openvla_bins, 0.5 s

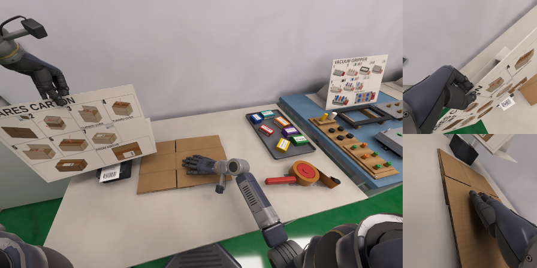R -3 207 724, -20 58 79, -88 -46 13, 31, tips 56 104 74, 27 145 95, 4 156 99, -18 146 96, -40 122 85. L -426 -102 438, 4 86 52, 16 50 -85, 0, tips 16 -40 124, 21 -53 125, 5 -51 123, -12 -48 121, -28 -50 109. Base. Head -3 47. Camera 1405, 0 -68 -73

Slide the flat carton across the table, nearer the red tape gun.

144 170 88 128 128 128 43 128 128 128 128 128 128 129 126 129 128 127 128 128 128 128 128 128 128 128 128 128 1 128 128 128 128 128 128 128 128 128 128 128 128 128 128 128 128 128 128 128 128
